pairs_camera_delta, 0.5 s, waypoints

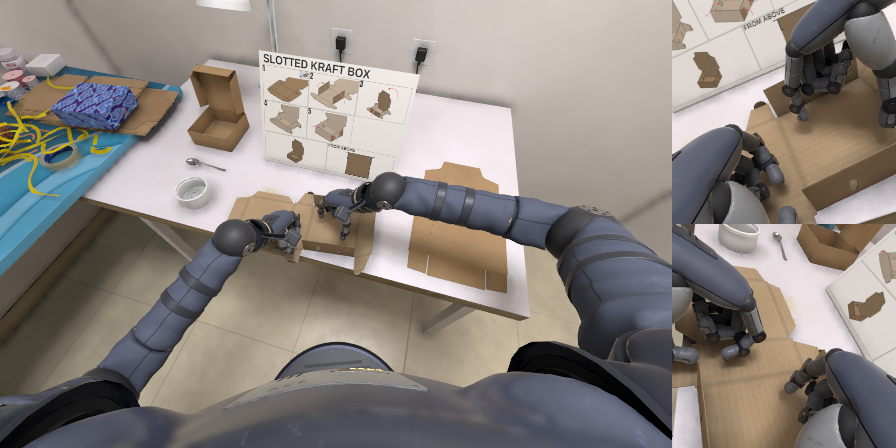R -11 2 693, -18 65 74, -65 -64 41, 48, tips 15 4 125, 15 90 125, 6 43 74, -10 41 66, -22 40 59. L -103 42 687, 26 53 81, -16 85 -51, 10, tips 17 -29 106, 18 -65 108, 7 -43 74, -10 -41 66, -21 -39 60. Base. Head -5 58. Camera 1344, 0 -52 -85

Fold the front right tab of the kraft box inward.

R: position x=+10 y=-8 z=-12 rotation rx=-1.7 ry=+3.0 rz=+4.3 grip=-9 thumb thumb_x=+1 thumb_y=+7 thumb_z=-8 index index_x=+0 index_y=-10 index_z=-14 ring ring_x=+0 ring_y=+0 ring_z=-1 little little_x=+0 little_y=+0 little_z=+0 | L: position x=+3 y=-11 z=+3 rotation rx=+0.0 ry=+2.4 rz=+3.8 grip=+14 thumb thumb_x=-2 thumb_y=+12 thumb_z=+2 index index_x=-2 index_y=-13 index_z=+3 middle middle_x=+0 middle_y=+0 middle_z=+0 ring ring_x=+0 ring_y=+0 ring_z=+0 little little_x=+0 little_y=+0 little_z=+0 | base forward=+0 left=+0 turn_left=+0.0 | head pan=+0.1 tilt=+0.0
